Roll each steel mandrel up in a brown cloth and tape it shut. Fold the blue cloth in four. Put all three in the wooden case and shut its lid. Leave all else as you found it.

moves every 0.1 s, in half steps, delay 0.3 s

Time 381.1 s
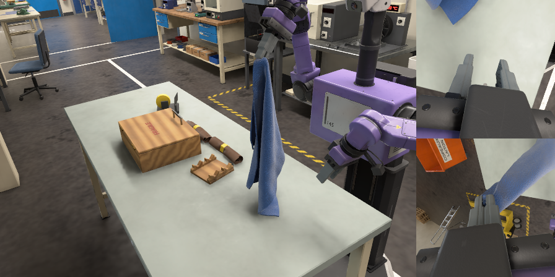C529 R534570485449579465570561537004e581562578 L579656456466590529582513555037e676614411

R487510518500494500500 L443548491487502483500e409464503
R484514523502492499500 L429560491484502480500e388460509
R482514526501490498500 L420568490481502478500e374462517
R484516530501488498500 L421570491481502478500
R484516530502488499500e474508539 L422570495484502480500
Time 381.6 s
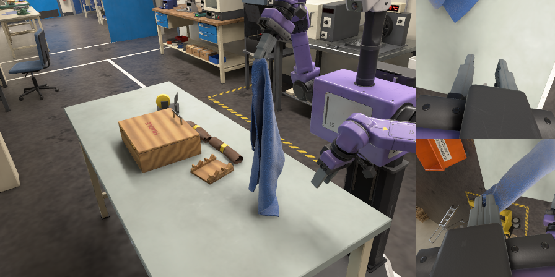C529 R533571487450579464568561539004e580562582 L572662454474594524584509554034e662608411

R485514527500490500500 L425570501484502482500
R488512524502490499500 L427572506485502485500
R490510517 L433568513488500487500
R493506512502494499500 L441560519491500490500
L452546528
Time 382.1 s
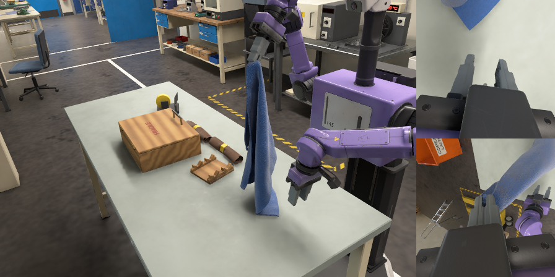C529 R529575493454580461565560545004e575564590 L555677453491599512586502552034e635604418

L464532533
R501500502 L474520532e468514518
L483514528
L489512520
L493510512
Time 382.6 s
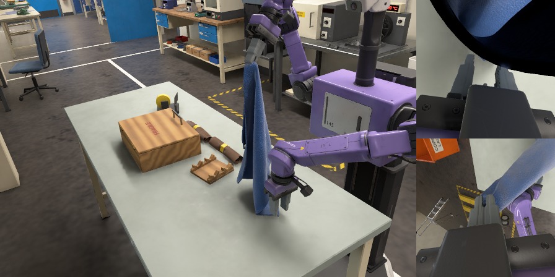C529 R528576495455580460564560548004e574564591 L544688458497600507586499551034e620607425

L495510505
hold
hold
L501502502
hold
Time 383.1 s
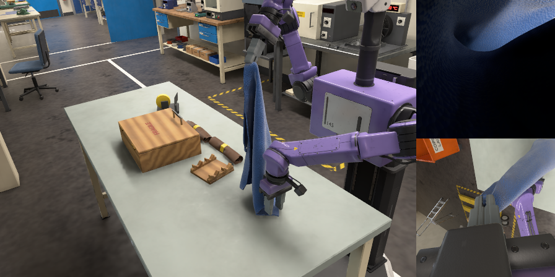C529 R528576495455580460564560548004e574565591 L542690462496600507586499551034e617609426

hold
L500500500500500500497
L500500500500500500509
hold
hold
